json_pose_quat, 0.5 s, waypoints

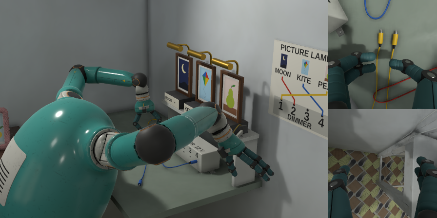R 422 -452 193, 47 -31 -83, 5 -92 38, 126, tips 0 -75 146, 12 74 147, -12 74 147. L 461 250 73, 9 -19 -98, -84 51 -18, 23, tips 0 20 129, 12 -20 131, -12 -19 131. Base. Camera -393 -1298 822, 48 81 -34, 86 -52 0
{"right": {"position": [0.422, -0.452, 0.193], "rotation": [0.180, 0.953, 0.073, 0.233], "gripper": 0.126, "thumb": [0.000, -0.075, 0.146], "index": [0.012, 0.074, 0.147], "middle": [-0.012, 0.074, 0.147]}, "left": {"position": [0.461, 0.250, 0.073], "rotation": [0.006, 0.482, -0.870, 0.105], "gripper": 0.023, "thumb": [0.000, 0.020, 0.129], "index": [0.012, -0.020, 0.131], "middle": [-0.012, -0.019, 0.131]}, "base": [0.000, 0.000, 0.000]}

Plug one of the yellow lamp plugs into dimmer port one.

{"left": {"position": [0.466, 0.213, 0.019], "rotation": [0.074, 0.512, -0.853, 0.073], "index": [0.012, -0.020, 0.130]}}
